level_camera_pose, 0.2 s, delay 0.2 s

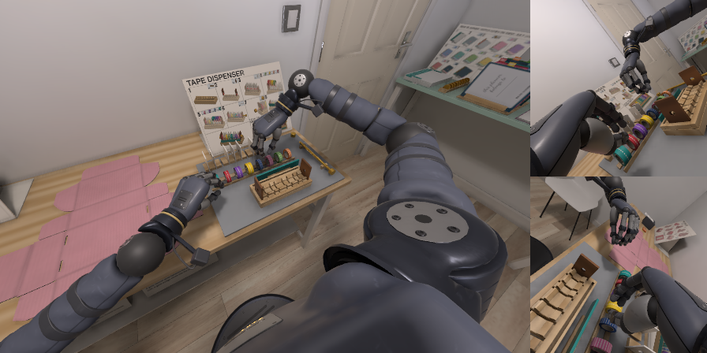R 3 385 448, -9 100 -3, -86 -9 -51, 11, tips 15 34 124, 23 60 126, 6 60 125, -10 40 66, -21 39 59. L -132 394 299, 26 70 66, -24 71 -66, 5, tips 15 -36 125, 21 -57 125, 4 -57 126, -13 -58 122, -28 -59 109. Base. Head -34 49. Camera 514, 0 75 66, 100 0 0
R501596362491600497414491449011t500500500i500500500m500500500r500500500l500500500 L467599325526570566476571434005t500500500i500500500m500500500r500500500l500500500 B500500500 E500500

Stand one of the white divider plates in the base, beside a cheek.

R476598366491599496414490451012 Lm500501499r500499500
